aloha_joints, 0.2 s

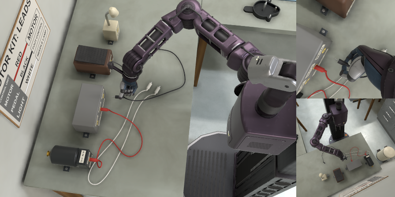R joints 90 47 -105 98 -89 56 -29, 533 -110 867, 23 79 -56, -2 -58 -82, 3, tips 15 27 90, 15 48 92, 5 38 53, -9 36 47, -18 35 42. Torso joints 612. Base. Camera 312 412 2079, 8 -41 -91, -99 -15 -3
[1.574, 0.819, -1.838, 1.713, -1.558, 0.969, -0.509, 0.04, 0.015, 0.027, 0.090, 0.015, 0.048, 0.092, 0.005, 0.038, 0.053, -0.009, 0.036, 0.047, -0.018, 0.035, 0.042, 0.612, 0.000, 0.000, 0.000]

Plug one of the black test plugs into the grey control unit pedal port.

[1.572, 0.820, -1.838, 1.713, -1.561, 0.967, -0.499, 0.00, 0.016, 0.034, 0.088, 0.016, 0.042, 0.089, 0.005, 0.038, 0.052, -0.009, 0.035, 0.047, -0.018, 0.035, 0.042, 0.612, 0.000, 0.000, 0.000]
